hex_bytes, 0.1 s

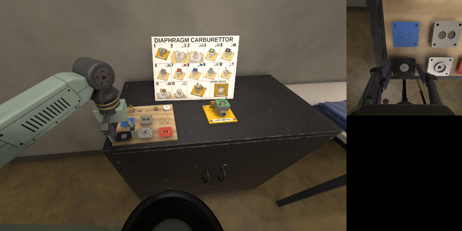R -192 393 292, 0 100 0, 99 0 10, 64. Camera 423, 0 71 71, 100 0 0

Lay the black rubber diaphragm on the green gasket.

80080080080080080093D
